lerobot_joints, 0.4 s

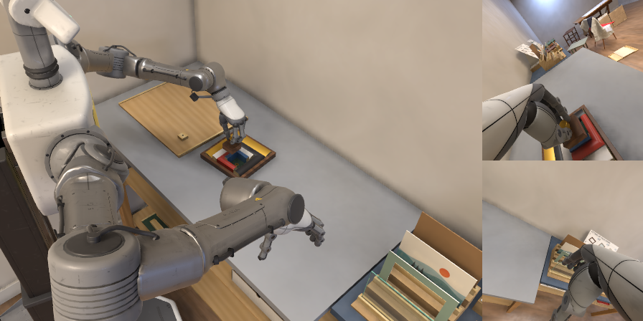R joints 46 121 -57 129 -96 37 -142, 428 -420 377, 0 0 -100, 100 0 0, 104, tips 9 -10 133, 25 112 135, 6 113 135, -11 113 131. L joints 28 51 -40 111 71 -58 -22, 572 200 129, 0 -3 -100, -37 93 -3, 11, tips 16 -35 134, 25 -62 135, 6 -64 135, -11 -46 60. Torso joints 916. Base. Camera 80 -916 1194, 31 65 -69, 91 -42 1
{"right_j1.pos": 46.0, "right_j2.pos": 120.9, "right_j3.pos": -56.7, "right_j4.pos": 129.2, "right_j5.pos": -96.4, "right_j6.pos": 36.7, "right_j7.pos": -141.5, "right_grip.pos": 100, "right_thumb_x.pos": 8.8, "right_thumb_y.pos": -10.0, "right_thumb_z.pos": 133.1, "right_index_x.pos": 24.9, "right_index_y.pos": 112.3, "right_index_z.pos": 134.9, "right_middle_x.pos": 6.5, "right_middle_y.pos": 112.7, "right_middle_z.pos": 135.3, "right_ring_x.pos": -11.4, "right_ring_y.pos": 113.1, "right_ring_z.pos": 131.3, "left_j1.pos": 28.4, "left_j2.pos": 50.7, "left_j3.pos": -40.4, "left_j4.pos": 110.6, "left_j5.pos": 70.6, "left_j6.pos": -58.3, "left_j7.pos": -21.8, "left_grip.pos": 11, "left_thumb_x.pos": 16.0, "left_thumb_y.pos": -35.3, "left_thumb_z.pos": 134.1, "left_index_x.pos": 25.3, "left_index_y.pos": -61.5, "left_index_z.pos": 134.9, "left_middle_x.pos": 6.5, "left_middle_y.pos": -63.8, "left_middle_z.pos": 135.3, "left_ring_x.pos": -10.7, "left_ring_y.pos": -46.3, "left_ring_z.pos": 60.1, "t1.pos": 915.9, "forward.pos": 0.0, "left.pos": 0.0, "turn_left.pos": 0.0}

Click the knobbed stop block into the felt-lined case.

{"right_j1.pos": 46.0, "right_j2.pos": 121.0, "right_j3.pos": -56.7, "right_j4.pos": 129.2, "right_j5.pos": -96.3, "right_j6.pos": 36.5, "right_j7.pos": -141.6, "right_grip.pos": 100, "right_thumb_x.pos": 8.8, "right_thumb_y.pos": -9.9, "right_thumb_z.pos": 133.1, "right_index_x.pos": 24.9, "right_index_y.pos": 112.2, "right_index_z.pos": 134.9, "right_middle_x.pos": 6.5, "right_middle_y.pos": 112.7, "right_middle_z.pos": 135.4, "right_ring_x.pos": -11.4, "right_ring_y.pos": 113.0, "right_ring_z.pos": 131.4, "left_j1.pos": 29.1, "left_j2.pos": 46.5, "left_j3.pos": -42.6, "left_j4.pos": 106.5, "left_j5.pos": 66.9, "left_j6.pos": -56.6, "left_j7.pos": -21.6, "left_grip.pos": 0, "left_thumb_x.pos": 16.0, "left_thumb_y.pos": -50.3, "left_thumb_z.pos": 129.3, "left_index_x.pos": 24.4, "left_index_y.pos": -55.4, "left_index_z.pos": 133.1, "left_middle_x.pos": 6.2, "left_middle_y.pos": -56.5, "left_middle_z.pos": 132.1, "left_ring_x.pos": -10.6, "left_ring_y.pos": -45.5, "left_ring_z.pos": 60.7, "t1.pos": 916.0, "forward.pos": 0.0, "left.pos": 0.1, "turn_left.pos": 0.0}
